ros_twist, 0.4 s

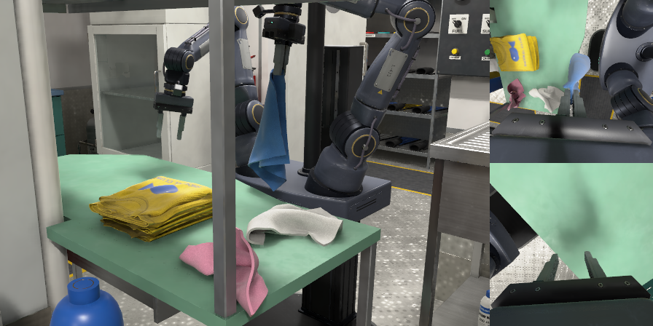R 323 -276 963, 15 -9 -99, 85 -50 17, 51. L 273 106 1170, 18 0 -98, -98 1 -18, 4. Base. Camera 1262 903 1267, -71 -66 -26, -68 73 0

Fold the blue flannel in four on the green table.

right_twist: {linear: {x: -0.001, y: -0.002, z: -0.001}, angular: {x: 0.00, y: 0.00, z: 0.00}}
right_gripper: {position: 0.051}
left_twist: {linear: {x: -0.001, y: -0.002, z: 0.000}, angular: {x: 0.00, y: 0.00, z: 0.00}}
left_gripper: {position: 0.000}
cmd_vel: {linear: {x: -0.155, y: -0.242}, angular: {z: 0.016}}
